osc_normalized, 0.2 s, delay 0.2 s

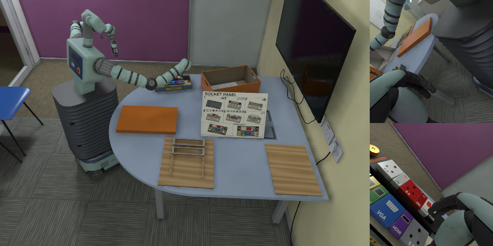R 632 -361 100, 0 1 -100, 49 87 1, 66, tips 13 0 105, 20 78 105, 5 79 106. L 381 224 128, 0 -1 -100, 17 99 -1, 54, tips 13 -6 104, 20 -72 106, 5 -73 105. Base. Camera -572 -1872 1419, 47 56 -68, 78 -63 2

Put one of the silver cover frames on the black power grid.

[-0.006, -0.004, 0.002, 0.000, 0.000, 0.000, -0.63, 0.000, 0.000, 0.000, 0.000, 0.000, 0.000, 0.000, 0.000, 0.000, -0.006, -0.004, 0.003, 0.000, 0.000, 0.000, -0.32, 0.000, 0.000, 0.000, 0.000, 0.000, 0.000, 0.000, 0.000, 0.000, -0.251, -0.131, 0.002]
